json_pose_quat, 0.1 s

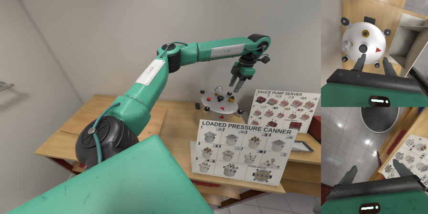R 397 -149 1146, 0 0 -100, 0 100 0, 110. L 722 287 1143, 0 0 -100, -62 -79 0, 52. Base. Head 57 41. Camera 101 71 1454, 40 63 -66, 84 -54 0
{"right": {"position": [0.397, -0.149, 1.146], "rotation": [0.001, 0.000, -1.000, 0.000], "gripper": 0.110}, "left": {"position": [0.722, 0.287, 1.143], "rotation": [0.001, 0.946, -0.325, 0.002], "gripper": 0.052}, "base": [0.000, 0.000, 0.000], "head": [0.999, 0.719]}

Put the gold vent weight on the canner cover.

{"left": {"position": [0.684, 0.285, 1.156], "rotation": [0.004, 0.946, -0.325, 0.000]}, "head": [0.997, 0.720]}
